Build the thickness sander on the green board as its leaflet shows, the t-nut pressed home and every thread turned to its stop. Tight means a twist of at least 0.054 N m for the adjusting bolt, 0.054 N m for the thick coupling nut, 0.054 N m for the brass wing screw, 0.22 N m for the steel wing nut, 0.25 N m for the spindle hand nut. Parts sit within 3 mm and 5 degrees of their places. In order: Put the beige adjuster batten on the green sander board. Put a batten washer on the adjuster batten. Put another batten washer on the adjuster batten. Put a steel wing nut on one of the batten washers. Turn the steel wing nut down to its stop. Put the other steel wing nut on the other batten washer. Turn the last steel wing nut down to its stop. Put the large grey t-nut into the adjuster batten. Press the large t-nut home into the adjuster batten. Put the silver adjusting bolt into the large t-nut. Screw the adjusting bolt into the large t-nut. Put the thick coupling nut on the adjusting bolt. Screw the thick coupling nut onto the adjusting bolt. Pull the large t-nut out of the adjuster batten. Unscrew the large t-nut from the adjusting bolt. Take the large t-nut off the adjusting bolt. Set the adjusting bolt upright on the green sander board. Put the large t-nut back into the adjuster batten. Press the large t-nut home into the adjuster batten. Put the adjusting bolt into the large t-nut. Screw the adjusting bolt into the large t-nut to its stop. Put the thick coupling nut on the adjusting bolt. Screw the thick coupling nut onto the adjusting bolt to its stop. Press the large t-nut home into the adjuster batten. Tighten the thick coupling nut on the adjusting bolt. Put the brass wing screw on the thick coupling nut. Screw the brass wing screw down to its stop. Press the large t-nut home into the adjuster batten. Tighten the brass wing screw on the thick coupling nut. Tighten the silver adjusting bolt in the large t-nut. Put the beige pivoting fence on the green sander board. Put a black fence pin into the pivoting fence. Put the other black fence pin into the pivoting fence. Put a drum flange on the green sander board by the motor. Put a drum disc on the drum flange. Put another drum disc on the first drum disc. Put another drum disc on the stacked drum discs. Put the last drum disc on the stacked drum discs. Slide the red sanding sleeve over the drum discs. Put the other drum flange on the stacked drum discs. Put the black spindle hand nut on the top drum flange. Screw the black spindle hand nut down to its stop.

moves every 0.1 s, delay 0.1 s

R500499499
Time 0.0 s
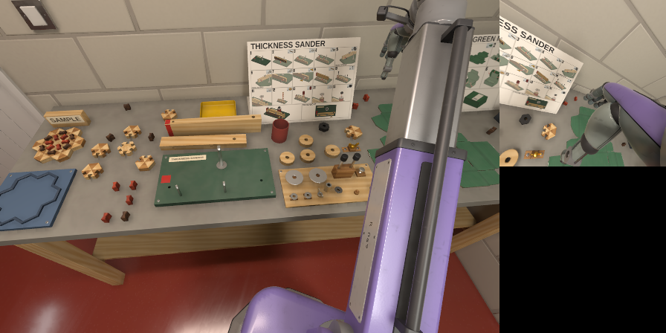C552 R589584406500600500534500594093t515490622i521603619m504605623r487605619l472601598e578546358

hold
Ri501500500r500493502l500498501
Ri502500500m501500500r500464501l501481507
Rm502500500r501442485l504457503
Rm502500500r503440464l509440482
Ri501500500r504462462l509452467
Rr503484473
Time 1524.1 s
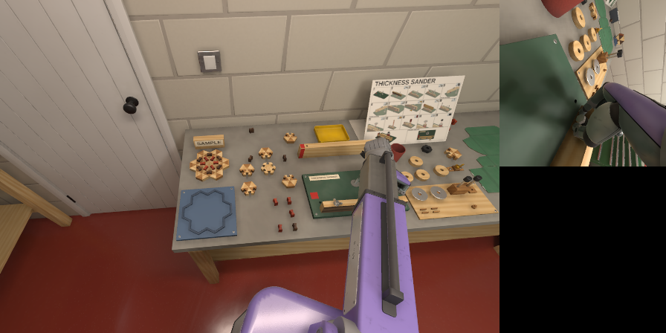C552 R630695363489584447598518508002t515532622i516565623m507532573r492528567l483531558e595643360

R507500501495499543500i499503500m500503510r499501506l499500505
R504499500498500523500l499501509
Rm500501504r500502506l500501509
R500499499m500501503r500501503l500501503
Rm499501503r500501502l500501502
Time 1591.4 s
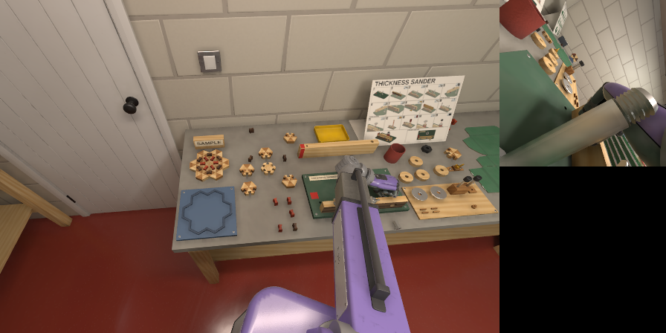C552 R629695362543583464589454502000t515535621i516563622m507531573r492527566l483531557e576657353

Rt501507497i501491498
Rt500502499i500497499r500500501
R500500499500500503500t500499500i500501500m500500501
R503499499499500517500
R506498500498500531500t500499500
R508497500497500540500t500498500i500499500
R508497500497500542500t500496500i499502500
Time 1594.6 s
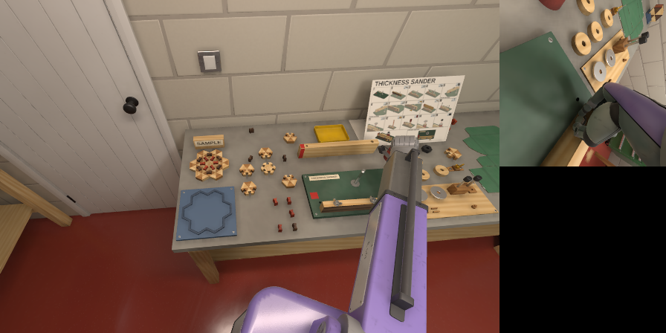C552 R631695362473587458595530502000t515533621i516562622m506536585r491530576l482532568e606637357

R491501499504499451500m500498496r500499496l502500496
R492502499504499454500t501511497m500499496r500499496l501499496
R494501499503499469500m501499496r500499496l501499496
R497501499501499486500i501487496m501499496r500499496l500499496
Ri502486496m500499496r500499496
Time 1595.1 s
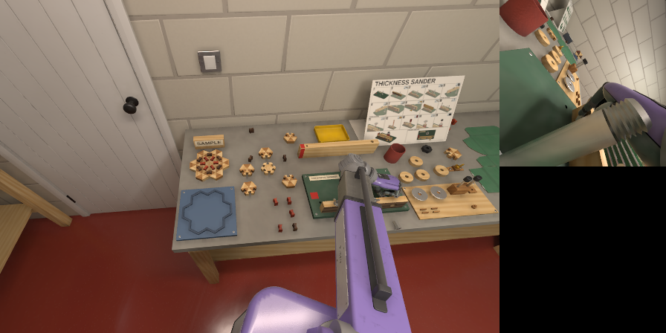C552 R630695362541584464590457503000t515535621i516563622m506533578r492528570l483530561e577655353

Rt501509497i502488497m500499496r500500496
Rt501510497i502487497m500499496l501501499
Rt501505498i501493498m500500499r500500499
R500499500500500501500t500499500i500499500m500501502r500500501l500500501
R502499500500500509500i500500499
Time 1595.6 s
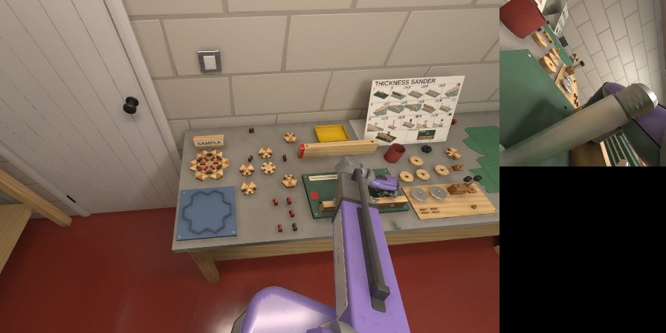C552 R629695362543582464589454503000t515535621i516563622m507532573r492528566l484531558e576657353

R504498500498501524500t500499500i500501500m500500502r500500501
R507498499497501536500t500499500
R508497500497500541500t500498500
R508498500497500542500t500495500i500504500m500500501r500500501l500500501
R507499500497500542500t500490500i500509500m500501503r499502505l500501506
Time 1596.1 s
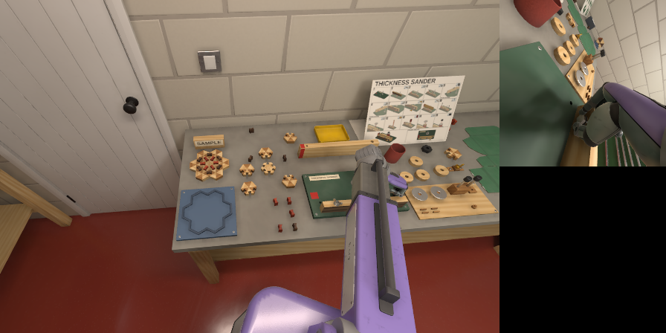C552 R630695362506592461600495503001t515533621i516565623m507532576r492528568l483530559e590643355

R506499500498500534500t500490500i499509500m500502505l500500505
R504499499500500519500t500494500m499502506r500501503l499502509
R501499499i500501500m499503505r500501503
Ri500499500m500501503r500501503
Rm500501503r500501503
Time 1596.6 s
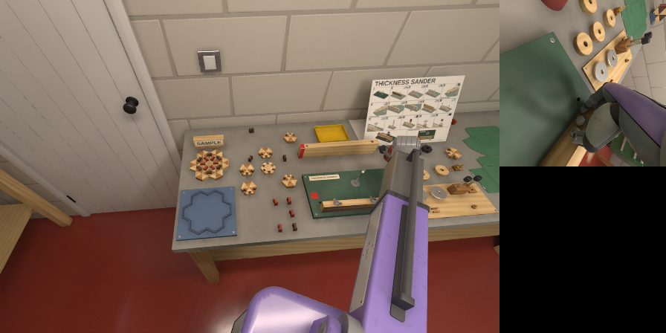C552 R631695362465584458592540503016t515523621i515574623m506535582r492530574l482531567e611636357

R500500499499500501500t500501501i499500500m500501504r500501502l501501502
R501500499499500507500t500505501i500497500
R502501499499501513500t500508500i500494500
R502500499499501511500t500507500i500491500l500500501
Ri501490499
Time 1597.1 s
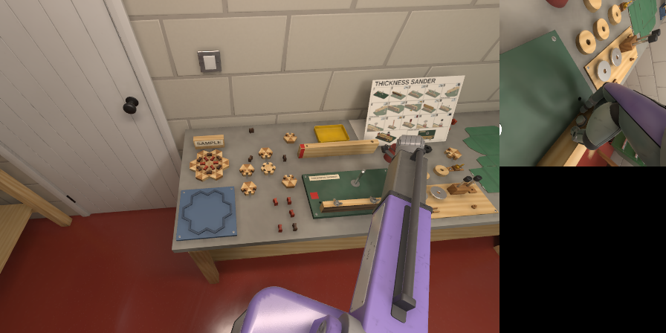C552 R631695362458580458588547502012t515527622i515571623m506536587r492531577l482532570e615636358

Rt500503500i500496500r499501501
Rt500499500i500501500
Rt500504499i500497500m500499499r499501500l501500500
R500501499501500500500t501508497i501492498m500498496r500500497l501499497
Rt501512495i501487497m500498496r500499496l502499496
R500501499500500497500t501509496m500498496r500499496
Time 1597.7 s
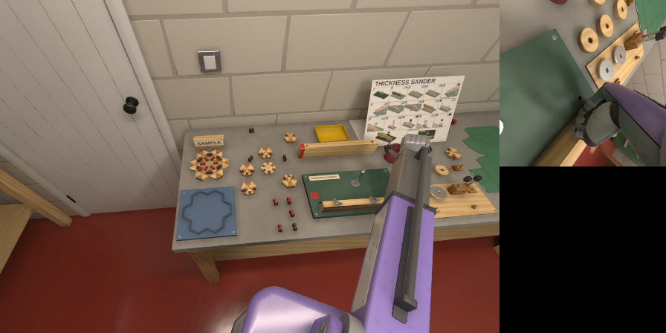C552 R631694362455578458586550502001t515534621i516564622m506536586r492530576l482532569e617636358

R497499499501500482500t501509497i502489498m500498496r500499496l502500496
R494498499503500465500m500498496r500499496l502500496
R491498498504499455500t501511497i501491498m500499496r500499496l501500496
R490500498504499452500t501513496i501488497m500499496r500499496l501500496
R491501498504499451500m501499496r500499496l501500496
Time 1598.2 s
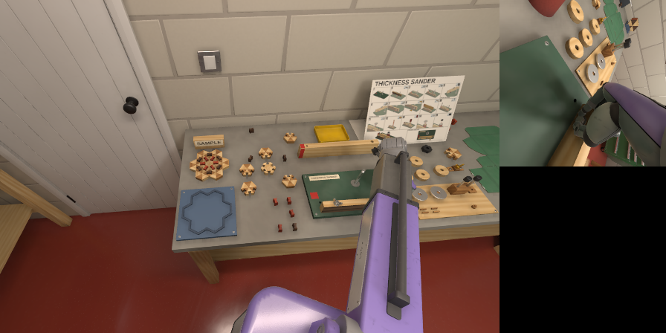C552 R630694362488591460599514502000t515534621i516561622m506533579r492529570l483531562e598639356

R491502499504499453500t501512496i502489497m501499496r500500496
R494502499502499469500t500507499i501494499m500499496l500500497
R497501499501499486500t500506499m500500497l500500499
Rt501509497i502487497m500501498r499501498
Ri502488497m500501498
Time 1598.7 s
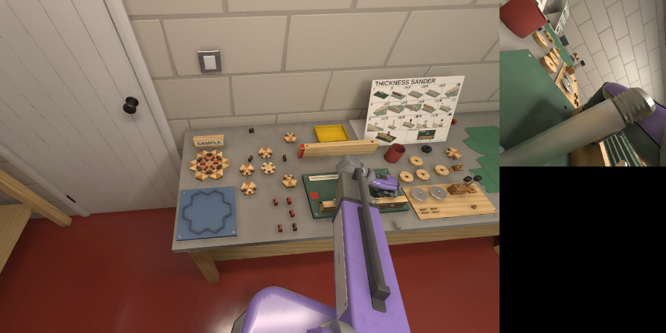C552 R629695362543583464589455503000t515535621i516563622m507531573r492528566l483531557e576656353

Rt500505498i501493498
Rt500502499i500497499r500500499
R501500500500500501500t500499500i500499500m500499501r500499500
R502499500499500509500i500500501
R504498499498501524500t500499500
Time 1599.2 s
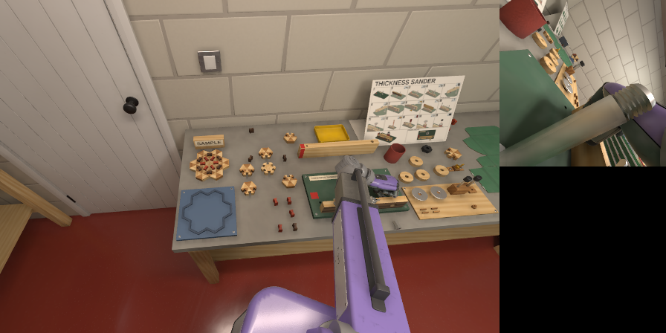C552 R629695362543583464589455503000t516535621i516564622m507532572r492528565l483531557e576657353

R507498499497501536500t500499500i500501500
R508497500497500541500t500498500
R508498500498500542500t500495500i499505500m500501501r500501501l500500501
R507499500498501542500t500493500i499505500m500501503r500500503l500500502
R506499500498500534500m499503509r499502506l500501508
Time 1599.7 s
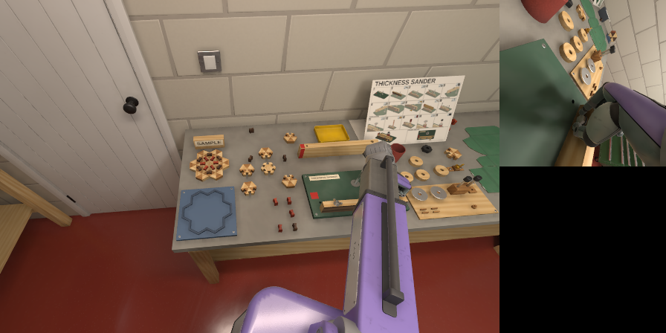C552 R630695362493591460599510503002t515532621i516567623m507532573r492528566l483531558e596640355

R504499499499500518500m500502507r499502506l500500506
Ri500499500m500501504r500501505l500500506
Rm500501503r500501503l500500505
R500499499500500500500m500501503r500501503
Rm499502506r500501503
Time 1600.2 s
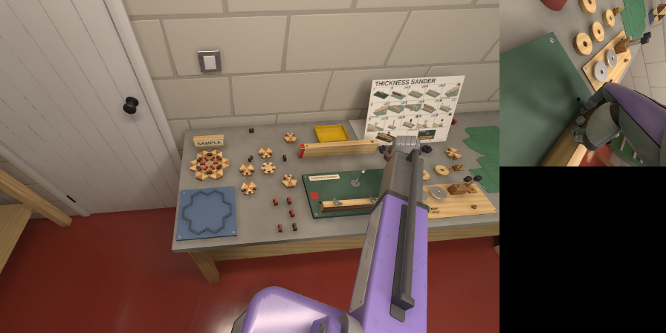C552 R631695362466584458592539503010t515526621i515570623m507534581r492530574l482531566e610636357

R500499499500500502500t500500501i500496500r500501503l500502504
R501500499499500508500t500504500i501493499
R502501499499500513500t500504500
R502501499499501511500t499505500
R501500499t500504500i499504500
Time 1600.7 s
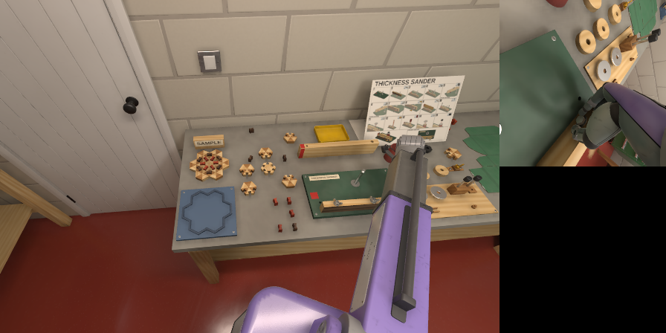C552 R631695362458580457588547502006t515529622i516564622m506536587r492531578l482532570e615636358

Rt500504500i499505500
R500501499501500497500t501502499i500499500m500500499r499501500l501500500
R497500499502499482500t501506497i501493499m501499496r499500498l501499498
R494499498503499465500t501510496i501488498m501498496r500499496l501499496
R491498498503500454500i501490498m500498496r500499496l502499496
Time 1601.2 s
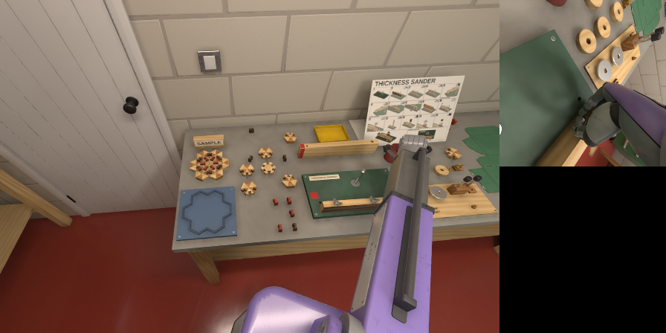C552 R631695362462582458590543502001t515533621i516564622m506536586r491531577l482532570e613636358

R491499498504500451500m500498496r500499496l502500496
R491501498504499450500t501509497i502491498m500498496r500499496l502500496
R492502499504499454500i502490498m500499496r500499496l501499496
R494501499503499470500m500499496r500499496l501499496
R497501500501499487500t501509497i501489497m500499496r500499496l501499496
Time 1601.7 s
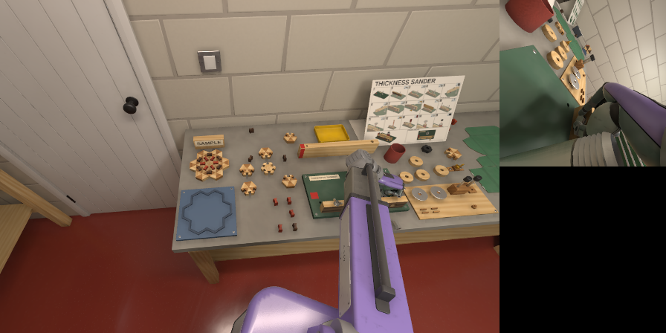C552 R630695362533587463594465502000t516535620i516563622m507533579r492529572l483531563e579652353

R500500499t500510497i501487496m500499496r500499496
R500499499500500499500m500499496r500499496l500500498
R500499499i502487497m500500496r500500496l500501499
Rl500501499
Rt500505499i501494499m500500499r500500499
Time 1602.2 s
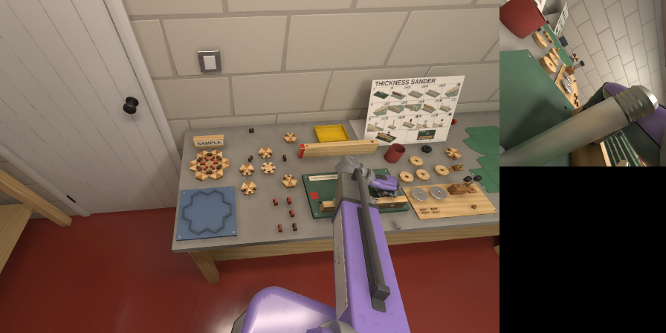C552 R629695362543583464589455503000t516536621i516563622m507532573r492528567l483530558e576657353

R500499499500500501500t500499500i499500500m500500502r500500502l500499501
R501499499499500509500
R504498499498500524500t500499500i500500499r500500501
R507498499497500536500t500499500i500500499
R508497500497501541500t500498500
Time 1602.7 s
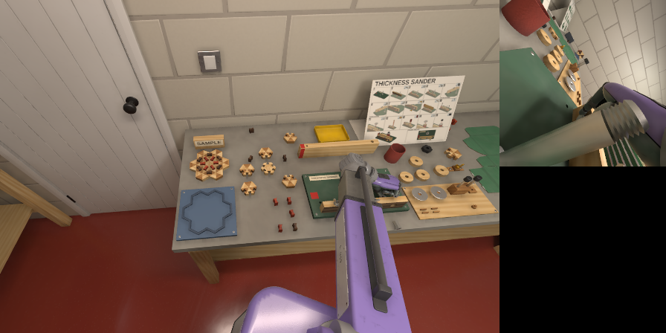C552 R630695362531587462595467503000t516535621i515565623m507532574r492528568l483530558e580652353

R508498500497501542500t500494500i500505501m500500501l501500501
R508499500498500542500t500488500i500510501m500502506r500501505l500501505
R506500500498500533500t500490501i500511501m500502507
R503499499499500518500m500501504l499502508
R501499499500500506500i499502500m500501503r499502506l499502507
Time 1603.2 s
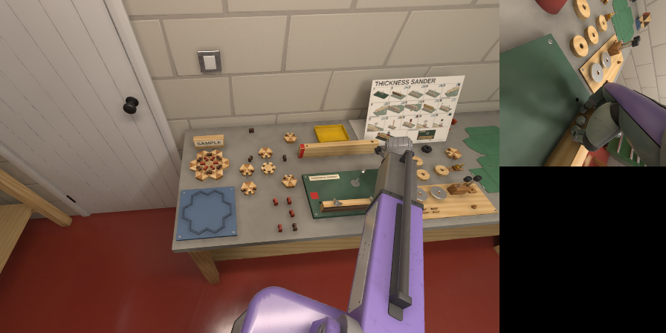C552 R630695362470586458594534503014t515524621i516574623m507533579r492529572l483530562e608637357

Ri500499500m500501503r499501503l500501503
Ri500498500r499501502l500501502
Rm500501503r500501502l500501502
Ri499498500m499501503
Rm499501503r500501501
Rm500501503l500500501
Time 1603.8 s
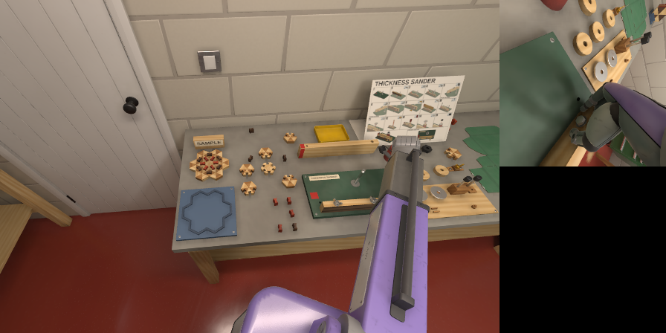C552 R631695362466584458592539503018t515522622i515575623m506535585r491531578l482532569e611636357

Rl500500501
R499499498m500501501
Rl500500501
Ri499498499
hold
hold
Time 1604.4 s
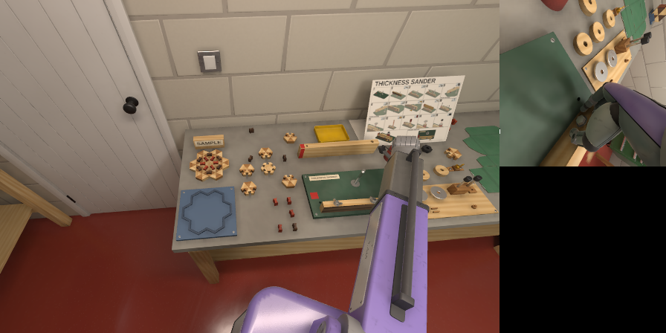C552 R630695362466584458592539503018t515522622i515574623m506537587r491531578l482532570e610636357

hold
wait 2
R502500498499501510500i499499500
R504500498498501518500
R504500498498501515500
Ri499500501
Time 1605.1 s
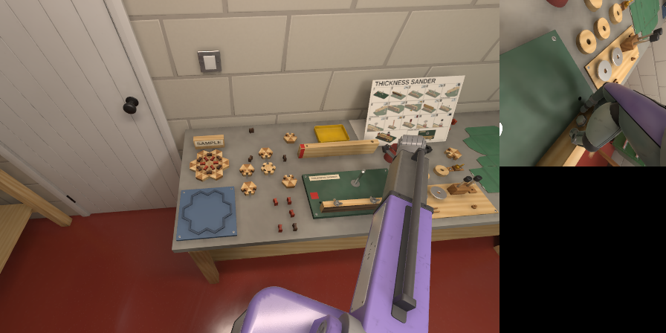C552 R631694362456579458587549502018t515522622i515573623m506537587r492531577l482532570e616636358

Ri499500500
Rr499502502
Ri499501500
Rt500503500i500492499
R501504498500500502500t499507500i500490499
Rt499510500
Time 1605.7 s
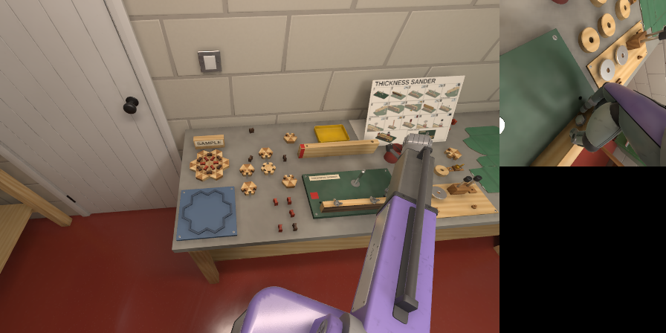C552 R631694362452577457585553502017t515522622i515573623m506537587r492530576l481532570e619636359

Rt500505500i500497500
Rt500504500i499503500
Rt501500499i500501500
Rt501505498i501496499m500499498r500501501l501500500
R500504498501500501500t501511496i501489498m500498496r500500498l502500497
Rt501517494i502482496m500498496r500499496l502500496
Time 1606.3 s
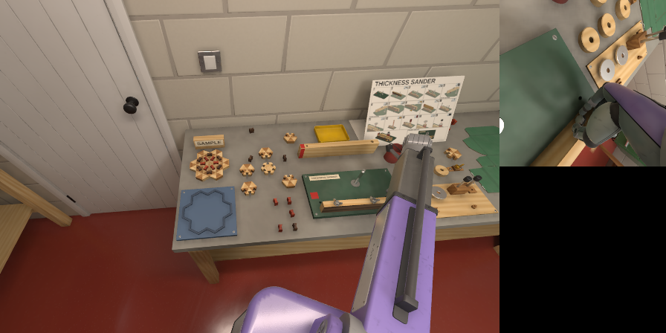C552 R631694362452577457585553502004t515532621i516565623m506536587r492529576l481532570e619636359

Rm500498496r500499496l502500496
R499502498501500496500t501516495i503483495m500498496r500499496l502500496
R496501498501500486500t501517494m501498496r500499496l501500496
R495500497502500476500t501515495i502487496m501499496r500499496l501500496
R494500497502500472500t500513496i501489497m500499496r499500496l501500496
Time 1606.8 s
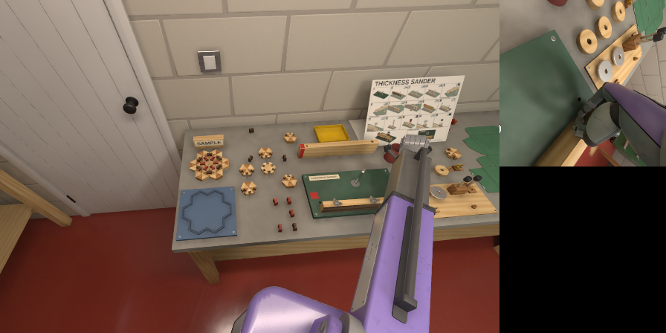C552 R631694362459581458589546502000t516535621i516560622m506533580r493528570l483531563e615636358

R494501497502500470500t501515494i502487496m500499496l501500496
R494502497502500470500t501516494i503485496m500499496r500500498
R495501497502500476500t501516494m500499496r500501497
Rm500500496
R500501496501500496500t499509497i500488497l500500499
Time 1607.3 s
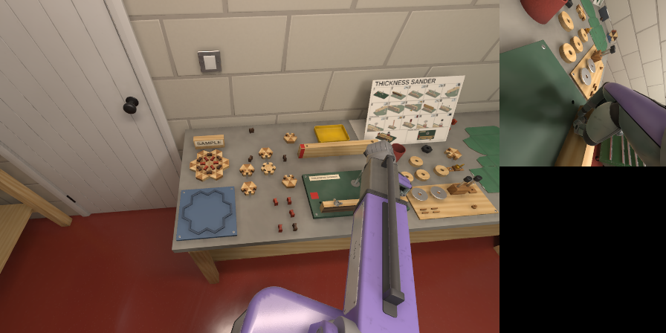C552 R630695362501592461600500503000t518540620i518560622m507532574r492528566l483531558e592642355

Rt498502499i499498499m500501498r500501498
Rt497499500i499501500m500501498
Rt497498501i499502501m500501499l501500501
R501499497499500502500t497495502i499505501m500501504r499500502l501499504
R501499497499500504500t497489503i498510502m500501511r499499506l501499507
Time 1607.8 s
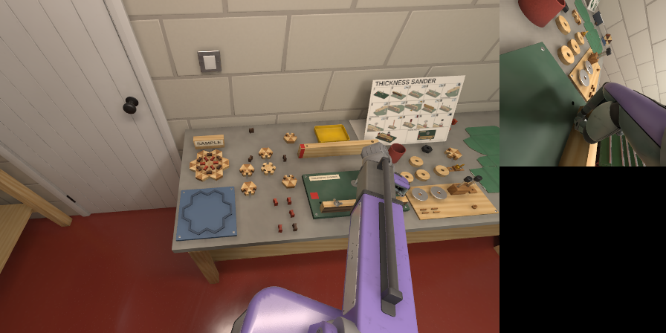C552 R630695362504592462600497503000t518542619i517555621m507533570r492529564l483531557e591643354

R501500497499500505500t497485503i498513502m500503511r499501509l499501509
R502500498500501505500t497486502i498514502m499503509l499501507
Rt498492501i497516502m499502507r500501504
Rt499497500i497516501r500501503l500501502
Ri499504500r500501503l500501502
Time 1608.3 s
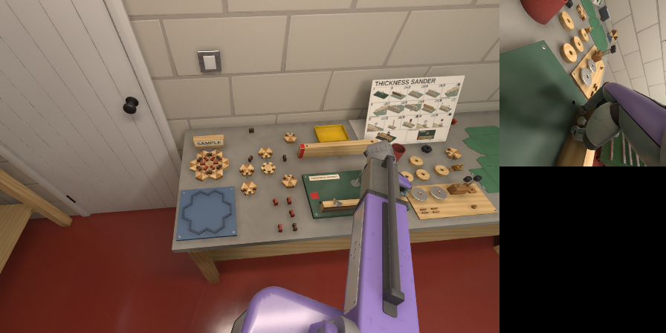C552 R630695362498592461600504503012t515526622i515570623m506536585r492530575l482531566e594641355

Rt500501500i500498500r500502503l500501505
R500499499
R501499499499500506500i500498500l500500502
R503499499498500515500l500500501
R505500499498500523500
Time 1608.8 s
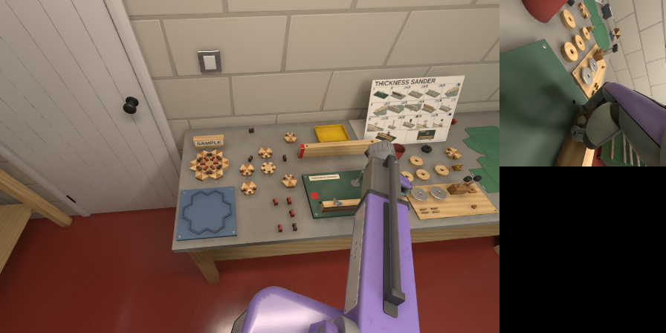C552 R630695362493591460600509503011t515526622i515569623m506536586r492532579l482532570e595641355

R505500499499500526500
R505500498499500526500
R504500498498500526500
R503500498498500521500
R502501498i500499500
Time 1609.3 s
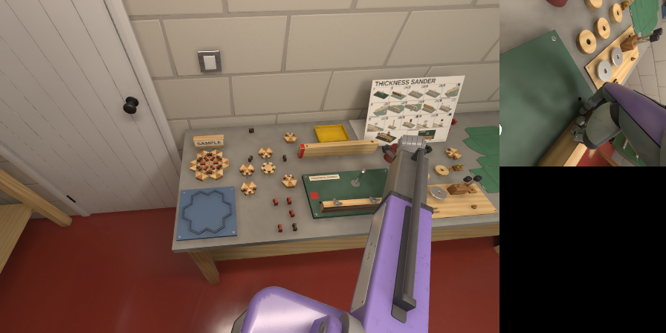C552 R631694362456579458587550502011t515527622i515570623m506536586r492530577l482532570e615636358

R501503498500500504500
Rr498502502
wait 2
Ri499498499
Rr499503503
hold
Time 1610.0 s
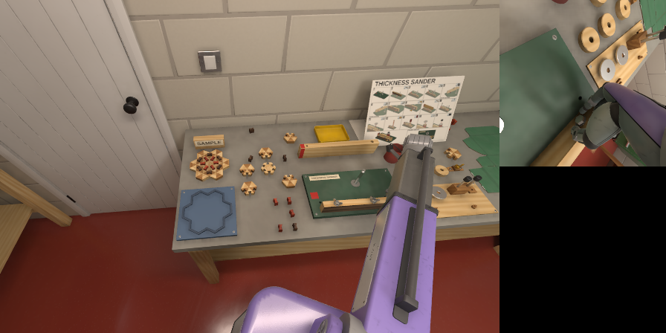C552 R631694362452577458584554502011t515527622i516570623m506536586r492529575l481532570e619636359

hold
Rt501505498l501500500
Rt501512496i501491499m501499496r499501499l502500497
Rt502518494i502484497m501498496r500500497l502500496
R499503498500500495500m500498496r500499496l503500496
R497502498502500481500t501509498i501493499m500498496r500499496l502500496
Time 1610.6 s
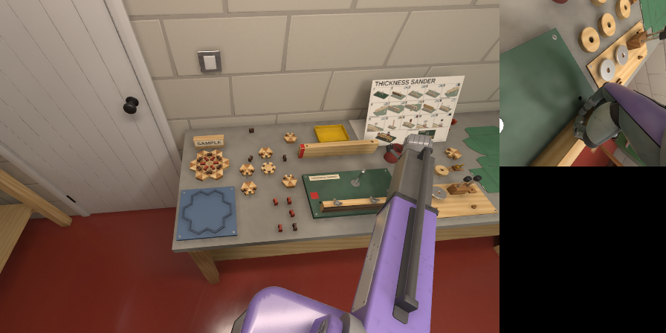C552 R631694362452577457584554502000t516534620i516563622m507535584r492529573l481532568e619636359

R495501498503500469500t500502500i500503500m500498496r500499496l502500496
R493502497503500464500t500501500i499505500m500499496r500499496l501499496
R494502498502499471500t499500500i499505500m500499496r499501498l501500497
R497501498501499484500t499499501i499504501m500500498l501500500
Rt499492502i499502501m500501504r499502506l500501504
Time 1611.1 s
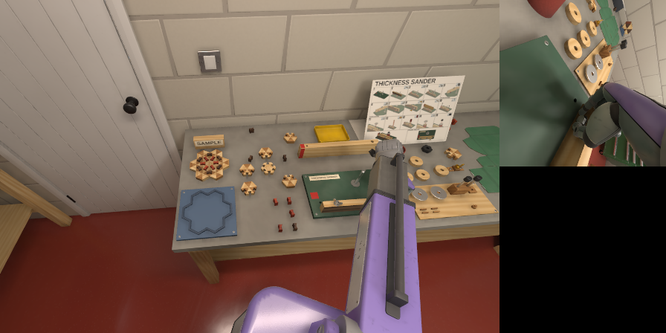C552 R630695362489591460599513503001t516533621i516565622m507533578r492528568l482531562e598640355

Rt500492501i499504501m500502505
Rt499492501r500500505
Rt500502500i499503500m500503506r500502505l500501506
Rt500506500i500498500
Rt500507500i500497500
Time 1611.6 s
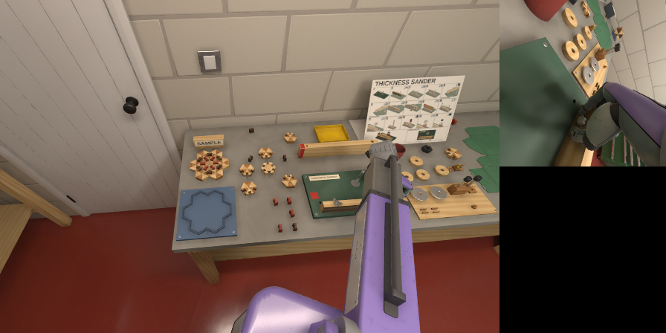C552 R630695362494591460600508504010t515525622i516566623m507535583r492530576l482532566e596641355

Rt500506500
Ri500496500
Rt500505498i500495499r500500499
Rt500511496i501489498m500499497r500499496l501500498
Rt501517493i502484496m500498496l501499496
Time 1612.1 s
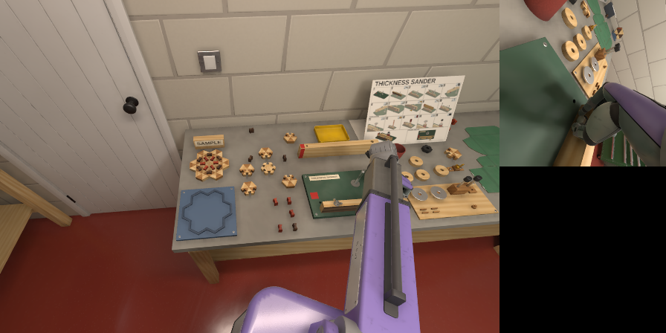C552 R630695362494591460600508503002t516532622i516563622m507536586r492532578l482532570e596641355

Rt501517493m500498496r500499496l502499496
Rt501517494i502486496m500498496r500499496l502499496
R500499499501500498500t500509498i501495499m500498496r500499496l502500496
R499499499501500489500t499502500i500502500m500499496r500499496l501499496
R497499498502500480500r500499496l500500499
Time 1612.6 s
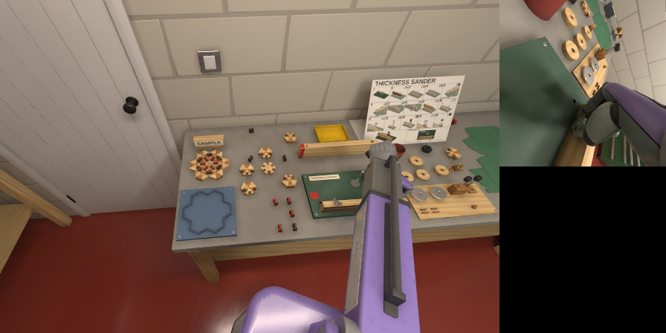C552 R630695362495592460600507503000t516533622i516560622m507534580r492530573l484531564e595641354

R495499498502500474500i499501500m500501501r499500500l499501503
R495500498502500473500t499507498i500495499m500501503r500501502l499501505
R495501499502500472500t500511497i501489498m500500501r500501500l500500502
R496501498502500474500t501514495i502483496m500499496r500499496l501500498
R497500498502500483500t502515494i503481494r500499496l501500496
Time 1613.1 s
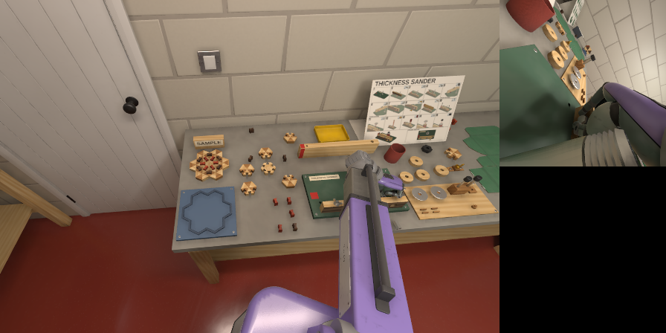C552 R630696362532587463594467503000t516535622i516563622m507534580r492530573l482531565e580652353

R498499498501500493500t501509497i502488497m500499496r500499496l501500496
Rt500506498i501491498m500499496r500499496l501500496
Rt500507498i500489498r500500496l501500498
Rt501512495i502482495
R500499499500500501500t500506498i501490498r500500499l500500501
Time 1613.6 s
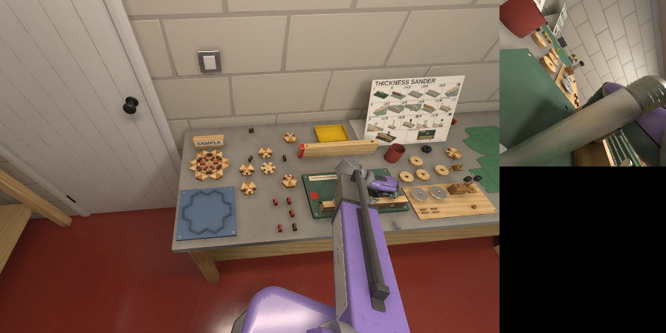C552 R630696361545582464588453503000t516536622i516564622m507532574r492529567l483531559e575658352

R500499500499500503500t501500500i501500500m500500502r500500502
R500498500499500504500t500499500i500501500
R500498500500500505500t500499500i500501500r500500501
R500498500500500504500t500499500i500501500
R500499500t500499500i500501500
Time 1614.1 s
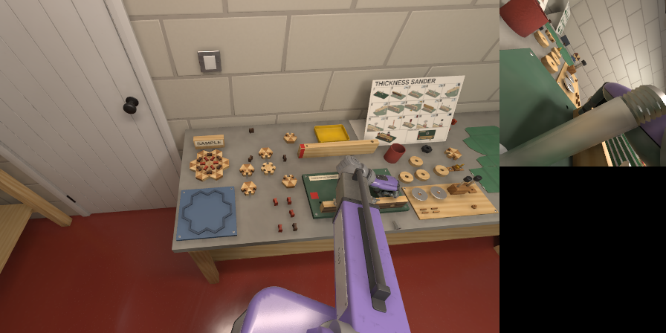C552 R630696362541584464590457503000t516535622i517565623m507532575r492529569l483531559e577656353

Rt500495500i500505500l500500501
Rt499491500i499507500m500502505r500500503l500500506
Rm500502507r499501506l499501505
R501499499500500502500t499496500i499501500m500501506r499502506l500501505
R503499499499501512500i499498500m500501505r499502505l500501504
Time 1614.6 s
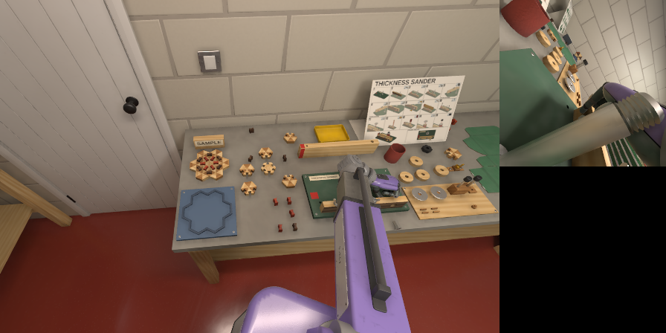C552 R630696362539584464591459503010t515527622i516572623m507534579r492529572l482531563e577656353

R505498499498501523500i499497500r500501504l500501505
R506498499498500529500m500501503
R506498498498500530500m499501502l500501503
R505499498498500530500i500499500m499501502
R505499498498501529500m500501502
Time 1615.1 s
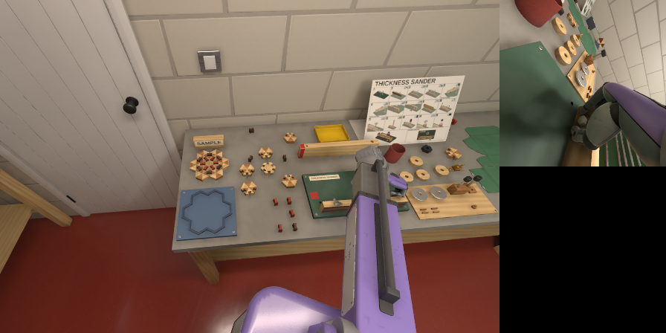C552 R630696362507592461600493503011t515526622i515569623m507535585r491531578l482532569e590645354

R504499498499501519500m500501501l500500501
hold
Ri499501500
Ri499502500
hold
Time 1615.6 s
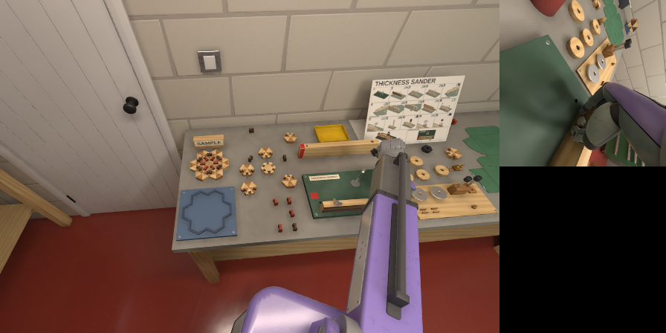C552 R631695362482590459598521503011t515526622i516568623m506536587r491531578l482532570e602639356

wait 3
Ri498502500
hold
Ri498503500
hold
hold
R499497497500500495500t500504500i499500500
R498495496501500491500t500505500i500498500
R498495496501500492500t500505500
R499497497500500495500t500505500i500497500
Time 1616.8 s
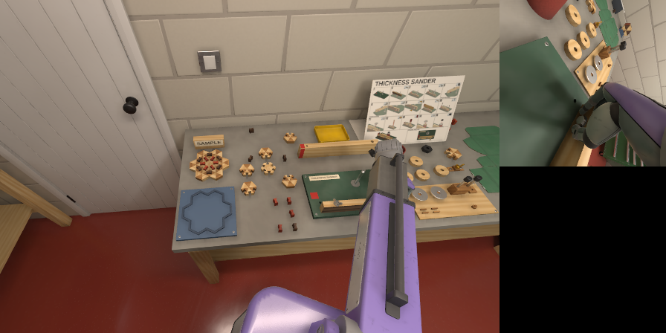C552 R630695362488591460599514504007t515530622i516567623m506536587r491531578l482532570e599639355

hold
R500499498499501497500i500497500
R499499497500501488500i500495499
R496499497502501478500t500506498i500493499m500500499r500500499
R494500497502500471500t500514495i501487497m500498496r500499496l501499497
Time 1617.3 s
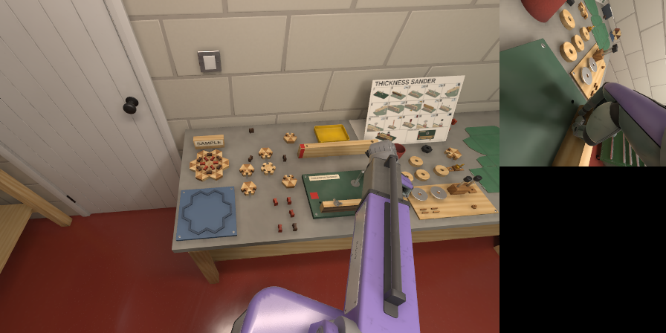C552 R630694362499592460600503503002t516533622i516563622m506536587r491531578l482532570e595640354

R495500498502500471500t501519492i502482495m500498496
R497500498501500480500m500498496r500499496l502499496
R499500498501500491500t502518493i503480494m501498496r500499496l502500496
Rt502517494i503482495m501499496r500499496l502500496
Rt502515494i503483495m500499496r500499496l501499496
